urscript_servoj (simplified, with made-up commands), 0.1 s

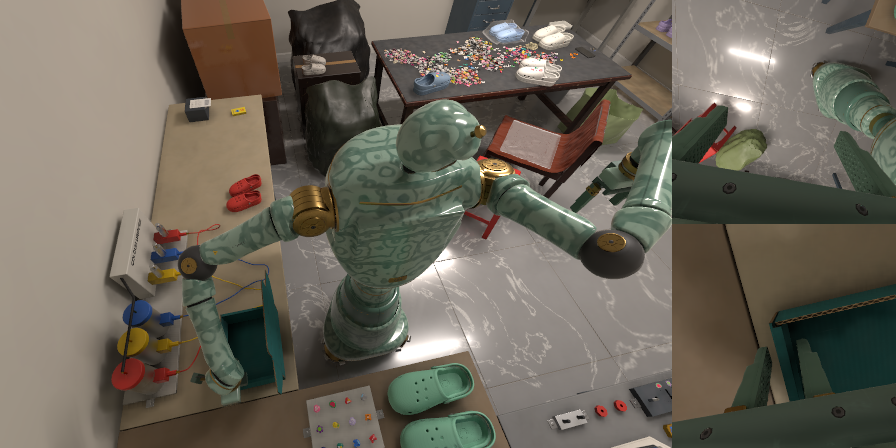R joints 10 75 -41 90 84 -72 125, 311 -548 871, -1 -14 -99, -100 0 1, 27. L joints 110 5 59 123 12 130 -3, 149 502 1306, 0 0 -100, 0 -100 0, 110. Torso joints 448. Base. Camera 499 -281 1943, -55 13 -82, 21 98 1
right: servoj([0.1803, 1.3155, -0.7084, 1.5723, 1.4665, -1.2511, 2.1855])
right: rq_move(192)
left: servoj([1.9112, 0.0799, 1.0373, 2.1464, 0.2111, 2.2741, -0.0531])
left: rq_move(0)
set_torso([0.448])
set_base([0.000, 0.000, 0.0000])

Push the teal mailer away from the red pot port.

right: servoj([0.1813, 1.3136, -0.7084, 1.5701, 1.4663, -1.2520, 2.1844])
right: rq_move(199)
set_base([0.000, 0.000, 0.0003])
